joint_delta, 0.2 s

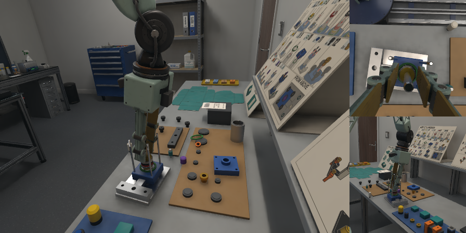R joints -10 36 115 11 39 28, 642 148 909, -18 9 -98, 45 89 0, 40. Torso joints 98. Camera 707 -368 1248, 6 91 -42, 99 -9 -5

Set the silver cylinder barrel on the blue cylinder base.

R500472490492538511500
